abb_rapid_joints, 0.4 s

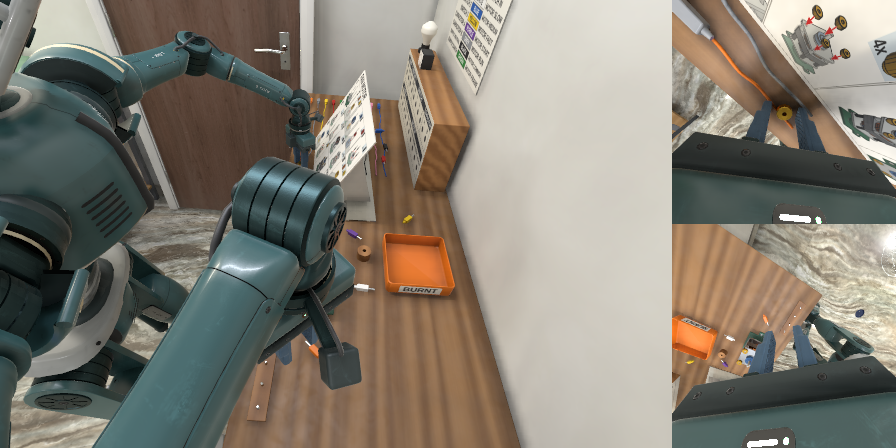R joints 109 68 -81 117 -71 110 115, 362 -297 320, 0 0 -100, -89 -46 0, 26. L joints 84 62 -110 74 -85 65 34, 482 455 15, 0 -1 -100, 37 -93 1, 34. Torso joints 449. Base. Camera 344 -461 687, 20 66 -72, 97 -23 7
T_ROB_R: MoveAbsJ [108.5,68.0,-80.9,116.7,-71.1,109.7,114.9], vmax, fine, tool0;
T_ROB_R: g_MoveTo 26.0;
T_ROB_L: MoveAbsJ [83.8,61.9,-109.8,74.2,-85.4,64.7,33.6], vmax, fine, tool0;
T_ROB_L: g_MoveTo 34.5;
Set_torso [448.6];
Set_base [0.0,0.0,0.0];

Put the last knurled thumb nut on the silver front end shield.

T_ROB_L: g_MoveTo 10.7;
Set_base [-0.1,0.2,0.0];
